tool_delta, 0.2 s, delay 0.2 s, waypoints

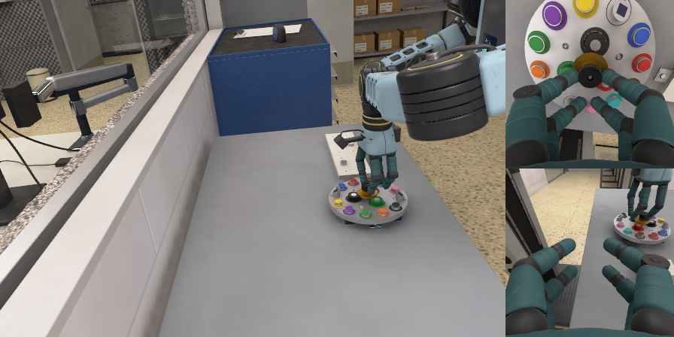R 348 421 1009, 7 27 -96, -100 0 -7, 30, tips 19 -23 131, 19 23 131, -19 23 131, -19 -23 131. L 219 468 776, 0 100 0, -16 0 99, 23, tips 18 20 131, 19 -19 131, -19 -11 131, -19 9 131. Base. Camera 531, -5 46 89, 99 11 0

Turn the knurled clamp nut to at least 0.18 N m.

R500500501500500500499t500500500i500500500m500500500r500500500 L501494500500500539499t500500500i500500500m500506500r500496500 B500500500
